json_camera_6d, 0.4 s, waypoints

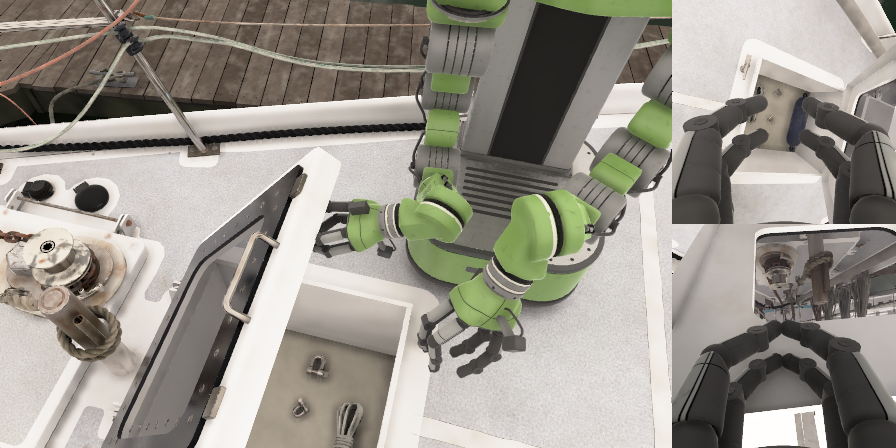R -50 14 985, -89 12 44, -20 77 -61, 0, tips 18 -8 146, 18 5 146, -18 4 146, -18 -8 146. L 162 194 784, -37 77 52, -92 -23 -32, 31, tips 18 24 146, 18 -23 147, -18 -24 147, -18 24 147. Camera 1315, -1 -57 -82
{"right": {"position": [-0.050, 0.014, 0.985], "rotation": [0.405, 0.630, 0.662, -0.199, 0.768, -0.609], "gripper": 0.000, "thumb": [0.018, -0.008, 0.146], "index": [0.018, 0.005, 0.146], "middle": [-0.018, 0.004, 0.146], "ring": [-0.018, -0.008, 0.146]}, "left": {"position": [0.162, 0.194, 0.784], "rotation": [0.124, 0.599, -0.791, -0.919, -0.231, -0.320], "gripper": 0.031, "thumb": [0.018, 0.024, 0.146], "index": [0.018, -0.023, 0.147], "middle": [-0.018, -0.024, 0.147], "ring": [-0.018, 0.024, 0.147]}}

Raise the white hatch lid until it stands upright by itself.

{"right": {"position": [-0.129, -0.039, 0.946], "rotation": [0.479, 0.656, 0.584, -0.253, 0.740, -0.624], "gripper": 0.000, "thumb": [0.018, -0.006, 0.145], "index": [0.018, 0.001, 0.145], "middle": [-0.018, 0.002, 0.144], "ring": [-0.018, -0.004, 0.144]}, "left": {"position": [0.174, 0.201, 0.774], "rotation": [0.129, 0.594, -0.794, -0.923, -0.221, -0.315], "gripper": 0.031, "thumb": [0.018, 0.024, 0.146], "index": [0.018, -0.024, 0.147], "middle": [-0.018, -0.024, 0.147], "ring": [-0.018, 0.024, 0.147]}}
